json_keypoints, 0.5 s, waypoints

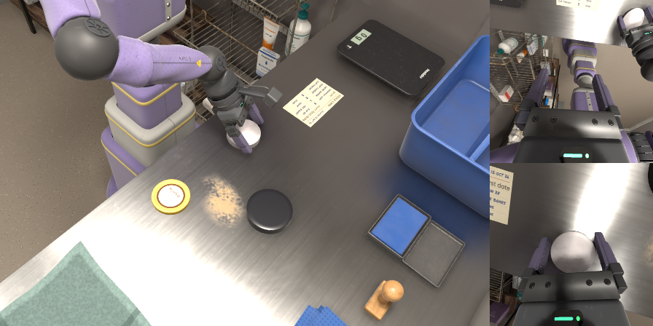R 395 -44 17, 49 21 -85, 40 -92 0, 68. L 324 140 254, 0 0 -100, 0 -100 0, 68. Camera 695 -485 699, -32 46 -83, 75 66 8
{"right": {"points": [336.8, -68.7, 118.8, 377.7, -3.2, 16.9, 412.4, -84.1, 16.9]}, "left": {"points": [324.5, 139.5, 374.4, 324.2, 95.6, 254.4, 324.2, 183.6, 254.4]}}

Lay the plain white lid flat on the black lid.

{"right": {"points": [336.1, -69.0, 125.0, 378.7, -7.3, 23.2, 410.2, -80.4, 23.2]}, "left": {"points": [324.3, 139.6, 374.4, 324.2, 95.7, 254.3, 324.2, 183.7, 254.4]}}
